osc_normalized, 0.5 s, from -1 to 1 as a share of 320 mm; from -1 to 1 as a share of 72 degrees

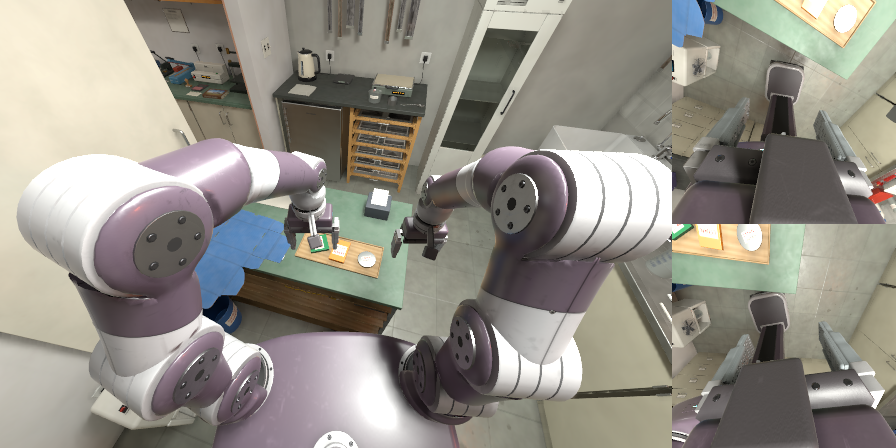R 355 -210 1242, 0 0 -100, 0 -100 0, 94. L 346 57 1297, 0 0 -100, 0 -100 0, 94. Base. Head 0 52. Camera 16 2 1791, 62 0 -78, 0 -100 0

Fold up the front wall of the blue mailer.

[0.002, 0.002, 0.000, 0.000, 0.000, 0.000, -1.00, 0.002, 0.002, -0.001, 0.000, 0.000, 0.000, -1.00, 0.063, 0.229, -0.089, 0.000, 0.000]
